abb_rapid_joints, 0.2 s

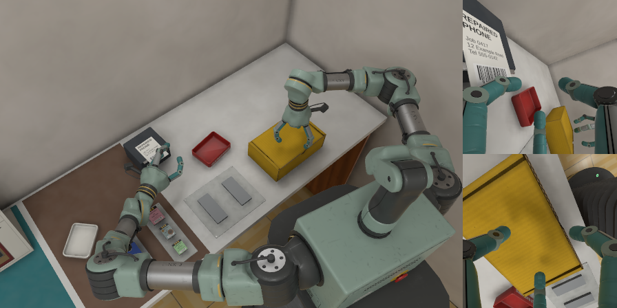R joints 85 33 -86 102 -129 116 76, 476 -146 123, -9 -2 -100, -69 73 4, 88, tips 0 -52 146, 45 26 146, -45 26 146. L joints 72 62 -108 90 -116 -33 34, 604 261 118, 71 -70 -13, 16 -2 99, 58, tips 0 37 147, 32 -18 146, -32 -19 146. Torso joints 407. Base. Camera -135 411 1195, 50 -26 -83, -45 -89 0
T_ROB_R: MoveAbsJ [84.7,32.9,-86.0,101.7,-129.0,116.5,76.5], vmax, fine, tool0;
T_ROB_R: g_MoveTo 88.2;
T_ROB_R: Set_thumb [0.0,-52.2,146.4];
T_ROB_R: Set_index [45.1,26.0,146.3];
T_ROB_R: Set_middle [-45.1,26.0,146.4];
T_ROB_L: MoveAbsJ [71.8,61.6,-108.2,90.2,-116.0,-33.4,33.7], vmax, fine, tool0;
T_ROB_L: g_MoveTo 57.6;
T_ROB_L: Set_thumb [0.0,36.9,146.5];
T_ROB_L: Set_index [31.9,-18.1,146.4];
T_ROB_L: Set_middle [-31.9,-18.6,146.3];
Set_torso [407.0];
Set_base [0.0,0.0,0.0];

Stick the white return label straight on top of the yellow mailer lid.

T_ROB_R: MoveAbsJ [84.7,32.9,-86.1,101.6,-129.0,116.5,76.4], vmax, fine, tool0;
T_ROB_R: g_MoveTo 88.8;
T_ROB_R: Set_thumb [0.0,-52.5,146.3];
T_ROB_R: Set_index [45.3,26.0,146.4];
T_ROB_R: Set_middle [-45.4,26.2,146.4];
T_ROB_L: MoveAbsJ [64.4,64.1,-97.6,97.0,-100.0,-19.7,12.6], vmax, fine, tool0;
T_ROB_L: g_MoveTo 57.7;
T_ROB_L: Set_thumb [0.0,36.2,146.5];
T_ROB_L: Set_index [31.9,-18.1,146.1];
T_ROB_L: Set_middle [-31.7,-18.5,146.3];
